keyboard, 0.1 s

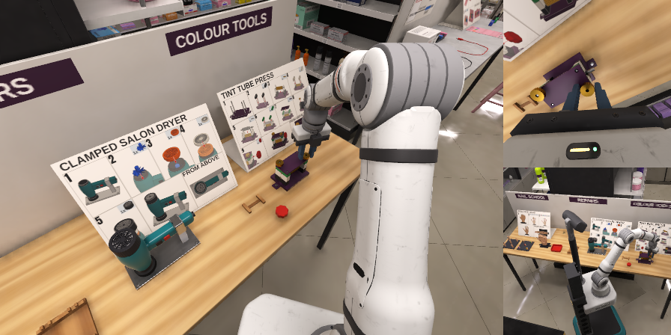R 187 573 585, 1 100 1, 96 -1 27, 28. Base. Camera 669, 0 74 68, 100 0 0

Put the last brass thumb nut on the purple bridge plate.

> d1 q11 z7
